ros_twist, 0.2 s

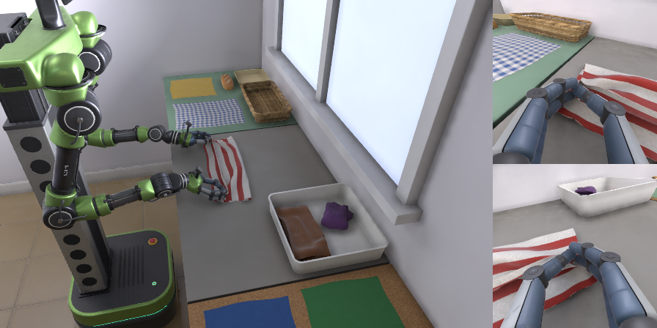R 495 -196 35, 89 -34 -31, -36 -93 0, 0, tips 0 -7 145, 12 0 145, -12 6 147. L 493 205 34, 88 37 -31, 39 -92 0, 0, tips 0 6 145, 12 -4 146, -12 -6 147. Base. Camera 346 -1266 975, 18 78 -60, 97 -23 -1

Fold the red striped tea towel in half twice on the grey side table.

right_twist: {linear: {x: -0.012, y: 0.002, z: 0.003}, angular: {x: 0.00, y: 0.00, z: 0.00}}
right_gripper: {position: 0.000}
right_thumb: {thumb_x: 0.000, thumb_y: -0.031, thumb_z: 0.011}
right_index: {index_x: 0.000, index_y: 0.030, index_z: 0.011}
right_middle: {middle_x: 0.000, middle_y: 0.031, middle_z: 0.007}
left_twist: {linear: {x: -0.010, y: -0.002, z: 0.003}, angular: {x: 0.00, y: 0.00, z: 0.00}}
left_gripper: {position: 0.000}
left_thumb: {thumb_x: 0.000, thumb_y: 0.033, thumb_z: 0.016}
left_index: {index_x: 0.000, index_y: -0.030, index_z: 0.010}
left_middle: {middle_x: 0.000, middle_y: -0.033, middle_z: 0.012}
cmd_vel: {linear: {x: 0.000, y: 0.000}, angular: {z: 0.00}}
